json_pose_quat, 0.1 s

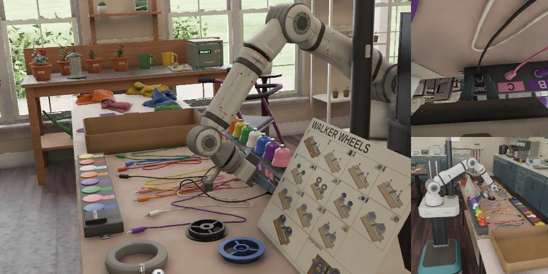R -117 419 843, 3 -77 -64, 100 5 0, 21. Base. Camera -1252 827 1302, 95 -20 -26, -22 -97 -4
{"arm": {"position": [-0.117, 0.419, 0.843], "rotation": [0.306, 0.625, 0.655, -0.293], "gripper": 0.021}, "base": [0.000, 0.000, 0.000]}

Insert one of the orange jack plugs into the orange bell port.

{"arm": {"position": [-0.106, 0.430, 0.864], "rotation": [0.303, 0.622, 0.662, -0.288]}}
